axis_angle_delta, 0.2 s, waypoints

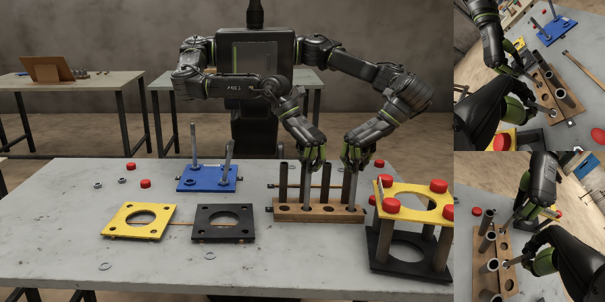R 556 150 959, 0 0 -100, 61 79 0, 7, tips 15 34 124, 24 56 126, 6 57 126, -10 43 55, -22 42 51. L 556 271 959, 0 0 -100, -4 100 0, 7, tips 16 -36 124, 23 -59 124, 5 -56 126, -10 -42 56, -22 -41 51. Base. Camera 1400 13 1359, -92 -9 -39, -8 100 -3

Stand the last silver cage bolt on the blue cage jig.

right position: 0.0 0.0 0.0; gripper: 0.0; thumb: 0.2 1.6 -0.5; index: -0.1 -0.6 -0.2; middle: -0.1 -0.8 -0.4; ring: 0.0 0.0 0.0; little: 0.0 0.0 0.0
left position: 0.0 0.0 0.0; gripper: 0.0; thumb: -0.2 -1.2 -0.4; index: -0.1 0.5 -0.2; middle: 0.0 0.8 -0.4; ring: -0.1 -0.1 -0.1; little: 0.0 0.0 0.0
base: 0.0 0.0 0.0
